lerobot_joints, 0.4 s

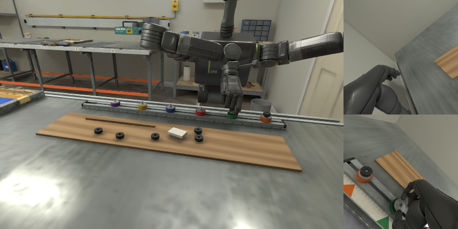R joints 120 15 -100 115 -116 80 -85, 472 43 31, 0 0 -100, 99 17 0, 14, tips 17 26 107, 18 66 108, 6 45 63, -10 43 56, -22 42 51. L joints 137 60 -71 85 87 -105 24, 504 383 333, 0 0 -100, -100 0 0, 96, tips 15 12 123, 21 -106 124, 4 -106 125, -13 -107 122, -28 -104 102. Torso joints 133. Base. Camera 1186 -51 337, -89 -17 -42, -20 98 2
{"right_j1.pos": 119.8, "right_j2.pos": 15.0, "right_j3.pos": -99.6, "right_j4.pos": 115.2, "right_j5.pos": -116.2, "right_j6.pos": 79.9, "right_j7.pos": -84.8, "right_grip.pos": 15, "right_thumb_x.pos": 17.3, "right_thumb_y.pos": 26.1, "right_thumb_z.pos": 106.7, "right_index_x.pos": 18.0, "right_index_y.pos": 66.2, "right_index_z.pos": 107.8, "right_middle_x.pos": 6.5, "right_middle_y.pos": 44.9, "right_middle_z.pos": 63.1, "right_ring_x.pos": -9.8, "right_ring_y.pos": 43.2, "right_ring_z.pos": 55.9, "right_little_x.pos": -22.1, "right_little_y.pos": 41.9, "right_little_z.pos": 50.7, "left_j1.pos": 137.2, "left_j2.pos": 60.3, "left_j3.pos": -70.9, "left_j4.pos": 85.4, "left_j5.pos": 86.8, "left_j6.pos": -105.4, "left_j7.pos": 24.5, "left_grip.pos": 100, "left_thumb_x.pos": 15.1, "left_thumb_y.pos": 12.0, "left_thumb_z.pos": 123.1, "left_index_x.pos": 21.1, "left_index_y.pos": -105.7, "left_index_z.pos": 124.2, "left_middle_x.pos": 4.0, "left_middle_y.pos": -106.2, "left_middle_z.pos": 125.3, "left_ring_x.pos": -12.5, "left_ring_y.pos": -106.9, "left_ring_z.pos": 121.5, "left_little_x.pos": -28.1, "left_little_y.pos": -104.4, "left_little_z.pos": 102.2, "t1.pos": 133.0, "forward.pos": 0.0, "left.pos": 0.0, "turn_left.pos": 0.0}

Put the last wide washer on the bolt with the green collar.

{"right_j1.pos": 119.3, "right_j2.pos": 14.9, "right_j3.pos": -100.1, "right_j4.pos": 115.3, "right_j5.pos": -117.0, "right_j6.pos": 79.6, "right_j7.pos": -84.4, "right_grip.pos": 0, "right_thumb_x.pos": 17.4, "right_thumb_y.pos": 32.1, "right_thumb_z.pos": 103.6, "right_index_x.pos": 19.0, "right_index_y.pos": 57.9, "right_index_z.pos": 104.1, "right_middle_x.pos": 6.5, "right_middle_y.pos": 45.0, "right_middle_z.pos": 63.1, "right_ring_x.pos": -9.9, "right_ring_y.pos": 43.4, "right_ring_z.pos": 55.8, "right_little_x.pos": -21.4, "right_little_y.pos": 42.1, "right_little_z.pos": 51.3, "left_j1.pos": 137.2, "left_j2.pos": 60.4, "left_j3.pos": -70.9, "left_j4.pos": 85.4, "left_j5.pos": 86.8, "left_j6.pos": -105.4, "left_j7.pos": 24.5, "left_grip.pos": 100, "left_thumb_x.pos": 15.1, "left_thumb_y.pos": 12.0, "left_thumb_z.pos": 123.1, "left_index_x.pos": 21.1, "left_index_y.pos": -105.7, "left_index_z.pos": 124.2, "left_middle_x.pos": 4.0, "left_middle_y.pos": -106.2, "left_middle_z.pos": 125.3, "left_ring_x.pos": -12.5, "left_ring_y.pos": -106.9, "left_ring_z.pos": 121.5, "left_little_x.pos": -28.1, "left_little_y.pos": -104.4, "left_little_z.pos": 102.2, "t1.pos": 133.0, "forward.pos": -0.1, "left.pos": 0.1, "turn_left.pos": 0.0}
